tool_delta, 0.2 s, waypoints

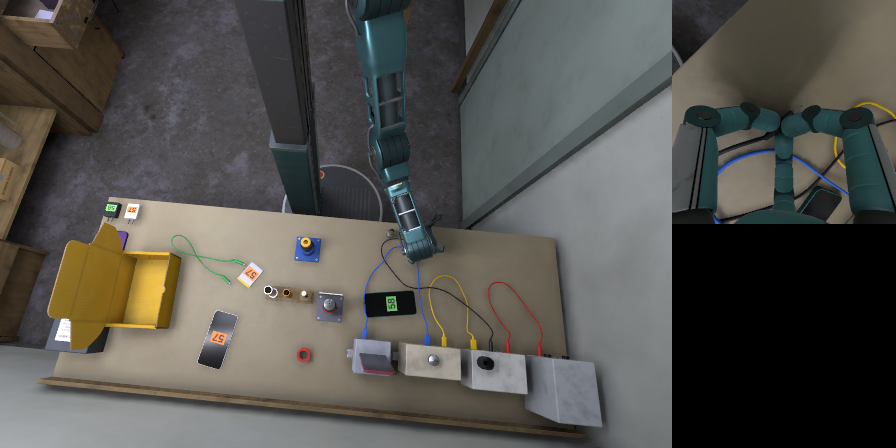R 308 1058 239, 43 90 -11, 21 -22 -95, 6, tips 0 -13 137, 6 3 133, -12 7 136. Base. Camera 1072, 1 95 30, 100 -1 0

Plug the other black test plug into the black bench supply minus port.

R506504493500500500494t500504498i501501501m504498497 B500500500
